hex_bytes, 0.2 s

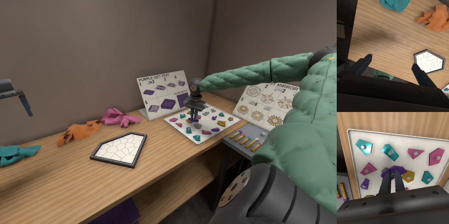R 159 476 768, 1 100 0, -82 1 57, 11. L -534 257 404, 0 100 0, 67 0 74, 110. Base. Camera 551, 0 49 87, 100 0 0

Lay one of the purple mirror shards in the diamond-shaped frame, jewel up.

A2A9A57C57F480A7E3FF4800800800800800800000800800800
